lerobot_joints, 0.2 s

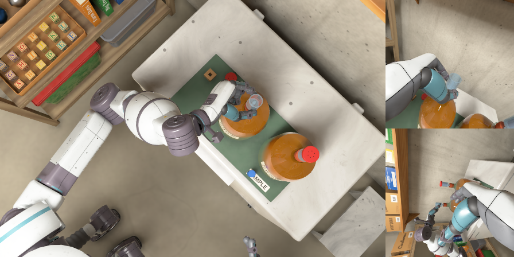R joints 75 37 18 143 76 -85 132, 557 -208 397, 30 94 17, 89 -21 -41, 119, tips 21 -14 152, 30 130 154, 6 130 155. L joints 109 23 -34 108 24 -103 101, 866 81 350, 59 -51 -63, -68 -73 -6, 17, tips 28 -32 153, 23 -84 155, 8 -56 79. Torso joints 275. Base. Camera 617 33 1403, 7 9 -99, 79 -61 0
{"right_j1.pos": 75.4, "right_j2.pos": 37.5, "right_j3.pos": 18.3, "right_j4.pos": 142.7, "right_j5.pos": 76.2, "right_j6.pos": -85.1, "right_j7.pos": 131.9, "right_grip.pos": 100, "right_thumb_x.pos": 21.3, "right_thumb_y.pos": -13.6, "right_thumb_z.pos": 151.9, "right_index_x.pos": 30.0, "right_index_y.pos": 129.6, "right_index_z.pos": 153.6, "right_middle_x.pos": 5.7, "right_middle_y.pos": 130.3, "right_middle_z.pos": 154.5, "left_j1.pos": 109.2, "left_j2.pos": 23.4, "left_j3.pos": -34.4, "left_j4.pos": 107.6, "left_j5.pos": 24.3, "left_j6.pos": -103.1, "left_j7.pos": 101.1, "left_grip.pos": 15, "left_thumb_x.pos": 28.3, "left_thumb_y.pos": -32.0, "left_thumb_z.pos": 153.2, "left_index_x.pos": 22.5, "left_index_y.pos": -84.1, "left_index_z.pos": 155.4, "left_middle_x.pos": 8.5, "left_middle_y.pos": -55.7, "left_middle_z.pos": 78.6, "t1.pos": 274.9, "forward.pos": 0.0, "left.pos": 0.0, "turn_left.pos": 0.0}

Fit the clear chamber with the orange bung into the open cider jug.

{"right_j1.pos": 75.4, "right_j2.pos": 37.4, "right_j3.pos": 18.4, "right_j4.pos": 142.7, "right_j5.pos": 76.2, "right_j6.pos": -85.1, "right_j7.pos": 131.9, "right_grip.pos": 100, "right_thumb_x.pos": 21.2, "right_thumb_y.pos": -13.5, "right_thumb_z.pos": 151.9, "right_index_x.pos": 30.0, "right_index_y.pos": 129.5, "right_index_z.pos": 153.6, "right_middle_x.pos": 5.7, "right_middle_y.pos": 130.2, "right_middle_z.pos": 154.5, "left_j1.pos": 108.5, "left_j2.pos": 23.5, "left_j3.pos": -34.4, "left_j4.pos": 107.8, "left_j5.pos": 24.2, "left_j6.pos": -102.8, "left_j7.pos": 101.2, "left_grip.pos": 1, "left_thumb_x.pos": 33.3, "left_thumb_y.pos": -81.0, "left_thumb_z.pos": 131.2, "left_index_x.pos": 32.5, "left_index_y.pos": -35.1, "left_index_z.pos": 131.4, "left_middle_x.pos": 8.5, "left_middle_y.pos": -55.7, "left_middle_z.pos": 80.2, "t1.pos": 274.9, "forward.pos": 0.0, "left.pos": 0.0, "turn_left.pos": 0.0}
